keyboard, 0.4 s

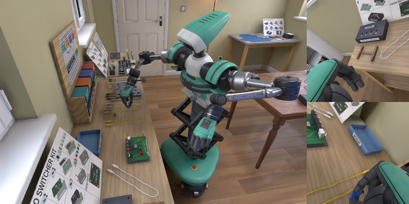R -159 700 1046, 10 99 -8, -66 0 -75, 3, tips 15 34 124, 16 60 125, 6 45 63, -10 43 56, -22 42 51. L 196 603 587, -1 100 -1, 61 1 80, 22, tips 15 -28 124, 24 -65 125, 7 -65 125, -10 -40 66, -21 -39 59. Base. Camera 805, 0 54 84, 100 -1 0

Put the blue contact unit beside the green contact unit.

R> d29 s90 e13 x3 L> x1
